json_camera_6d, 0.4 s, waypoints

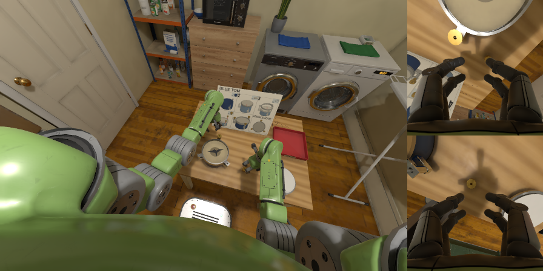R 276 183 772, 0 51 86, 97 -19 12, 37, tips 19 -27 146, 18 27 147, -18 26 147, -18 -27 147. L 52 -51 878, 1 51 86, -97 21 -12, 38, tips 18 27 146, 18 -27 146, -18 -27 146, -18 26 146. Base. Camera 1628, 0 -51 -86
{"right": {"position": [0.276, 0.183, 0.772], "rotation": [-0.224, -0.837, 0.498, 0.974, -0.193, 0.115], "gripper": 0.037, "thumb": [0.019, -0.027, 0.146], "index": [0.018, 0.027, 0.147], "middle": [-0.018, 0.026, 0.147], "ring": [-0.018, -0.027, 0.147]}, "left": {"position": [0.052, -0.051, 0.878], "rotation": [0.237, 0.837, -0.493, -0.972, 0.207, -0.115], "gripper": 0.038, "thumb": [0.018, 0.027, 0.146], "index": [0.018, -0.027, 0.146], "middle": [-0.018, -0.027, 0.146], "ring": [-0.018, 0.026, 0.146]}, "base": [0.000, 0.000, 0.000]}

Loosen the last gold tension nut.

{"right": {"position": [0.275, 0.183, 0.772], "rotation": [-0.225, -0.837, 0.499, 0.974, -0.193, 0.115], "gripper": 0.037, "thumb": [0.019, -0.027, 0.146], "index": [0.018, 0.027, 0.147], "middle": [-0.018, 0.027, 0.147], "ring": [-0.018, -0.027, 0.147]}, "left": {"position": [0.085, -0.041, 0.869], "rotation": [-0.641, 0.665, -0.383, -0.767, -0.550, 0.330], "gripper": 0.038, "thumb": [0.018, 0.027, 0.146], "index": [0.018, -0.027, 0.146], "middle": [-0.018, -0.027, 0.146], "ring": [-0.018, 0.026, 0.146]}, "base": [0.000, 0.000, 0.000]}
